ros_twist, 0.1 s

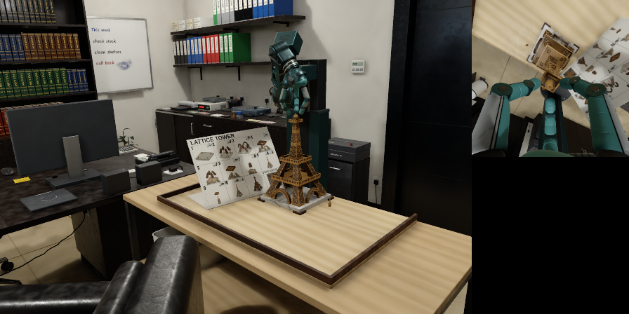R 500 387 388, -2 2 -100, 1 -100 -2, 37, tips 0 -27 152, 23 13 152, -23 13 152. Base. Camera 1635 1259 594, -65 -71 -26, -73 69 -4

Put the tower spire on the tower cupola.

twist: {linear: {x: 0.005, y: 0.001, z: 0.023}, angular: {x: 0.00, y: 0.00, z: 0.00}}
gripper: {position: 0.038}
thumb: {thumb_x: 0.000, thumb_y: 0.000, thumb_z: 0.000}
index: {index_x: 0.000, index_y: 0.000, index_z: 0.000}
middle: {middle_x: 0.000, middle_y: 0.000, middle_z: 0.000}
cmd_vel: {linear: {x: 0.000, y: 0.000}, angular: {z: 0.00}}
